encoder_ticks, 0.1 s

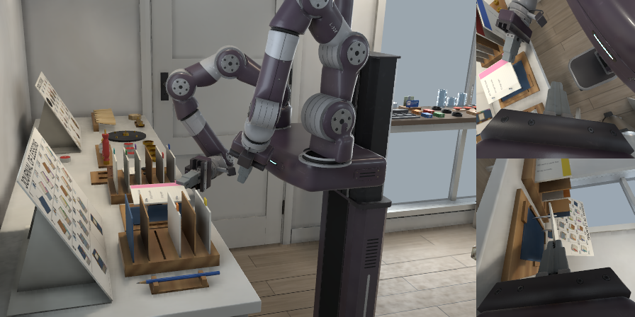R joints 15 56 48 111 -62 -105 56, 366 -72 937, 72 69 -6, 0 9 100, 3. L joints 8 -11 41 137 65 35 -19, 242 97 1007, 3 -52 -85, -77 54 -36, 0. Torso joints 752. Base. Camera 645 1284 1426, -30 -91 -28, -95 30 3
2214,2686,2595,3311,1347,858,2683,3,2140,1925,2511,3602,2787,2449,1834,0,752,0,0,2048

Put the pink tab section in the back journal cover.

2204,2690,2597,3306,1376,880,2664,0,2141,1924,2512,3602,2788,2450,1833,0,752,0,0,2048
